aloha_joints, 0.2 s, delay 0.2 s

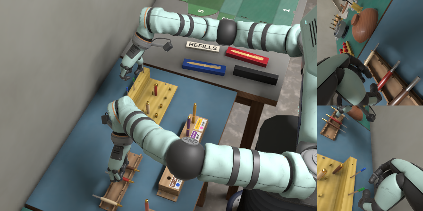R joints 72 33 -26 77 95 -100 18, 630 -99 981, 0 0 -100, 61 79 0, 8, tips 14 25 90, 15 54 92, 5 37 62. L joints 109 39 -110 71 135 -117 166, 572 212 905, -22 -2 -98, -13 -99 5, 6, tips 15 -26 91, 15 -53 92, 5 -37 62. Torso joints 205. Base. Camera 319 777 1999, 15 -60 -78, -97 -24 0
[1.908, 0.684, -1.924, 1.246, 2.362, -2.044, 2.900, 0.08, 0.015, -0.026, 0.091, 0.015, -0.053, 0.092, 0.005, -0.037, 0.062, 1.259, 0.579, -0.449, 1.337, 1.666, -1.741, 0.323, 0.10, 0.014, 0.025, 0.090, 0.015, 0.054, 0.092, 0.005, 0.037, 0.062, 0.205, 0.000, 0.000, 0.000]

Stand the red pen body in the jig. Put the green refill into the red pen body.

[1.890, 0.675, -1.921, 1.237, 2.337, -2.026, 2.892, 0.08, 0.015, -0.026, 0.091, 0.015, -0.053, 0.092, 0.005, -0.037, 0.063, 1.256, 0.581, -0.449, 1.339, 1.667, -1.740, 0.322, 0.10, 0.014, 0.024, 0.090, 0.015, 0.054, 0.092, 0.005, 0.037, 0.063, 0.205, 0.000, 0.000, 0.000]
